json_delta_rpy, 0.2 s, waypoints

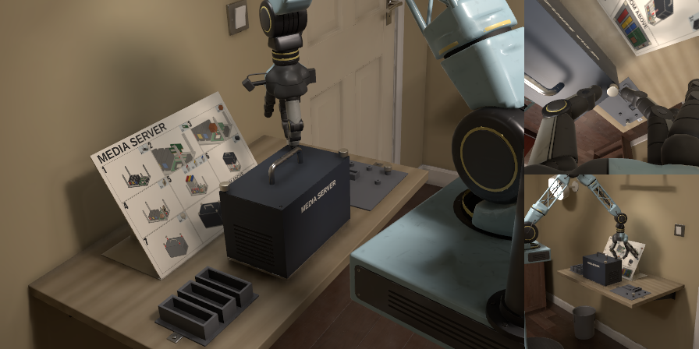R 673 -173 204, 0 0 -100, 83 -56 0, 32, tips 0 -29 176, 30 124 157, 0 26 178, -30 118 163. Base. Camera -271 776 796, 66 -59 -46, -70 -71 -8

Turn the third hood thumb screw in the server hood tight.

{"arm": {"position": {"x": -0.1, "y": -1.1, "z": -0.1}, "rotation": {"roll": 0.4, "pitch": -0.3, "yaw": 24.5}, "thumb": {"thumb_x": 0.0, "thumb_y": 0.1, "thumb_z": 0.1}, "index": {"index_x": 0.0, "index_y": 0.5, "index_z": -0.5}, "middle": {"middle_x": 0.0, "middle_y": 0.3, "middle_z": 0.5}, "ring": {"ring_x": 0.0, "ring_y": 6.2, "ring_z": -5.6}}}
